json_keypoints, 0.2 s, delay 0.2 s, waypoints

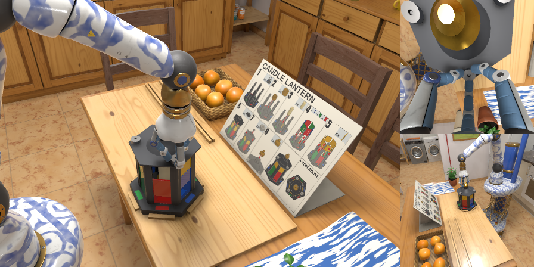R 447 -112 203, 5 10 -99, 42 -90 -7, 18, tips 0 -15 145, 21 4 146, -11 10 144. Base. Camera -12 -537 763, 63 48 -61, 62 -78 3
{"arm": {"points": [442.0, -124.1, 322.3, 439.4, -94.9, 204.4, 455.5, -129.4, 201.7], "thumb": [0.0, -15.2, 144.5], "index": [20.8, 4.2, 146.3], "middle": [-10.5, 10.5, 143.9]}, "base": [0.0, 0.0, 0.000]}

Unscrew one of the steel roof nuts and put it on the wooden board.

{"arm": {"points": [444.2, -124.5, 321.2, 438.8, -108.9, 201.7, 462.1, -114.5, 202.3], "thumb": [0.0, 0.5, 135.8], "index": [-10.9, -6.8, 127.4], "middle": [7.5, 0.5, 132.9]}, "base": [0.0, -0.2, 0.000]}
